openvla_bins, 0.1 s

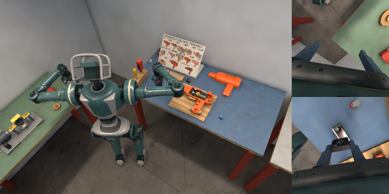R 116 -115 1768, 12 59 80, 79 -55 28, 49. L -658 -114 1837, 12 58 80, -99 1 14, 110. Base. Camera 1471, -12 -59 -80

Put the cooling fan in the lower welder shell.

145 130 120 131 145 149 90 128 128 128 128 128 128 255 128 128 128
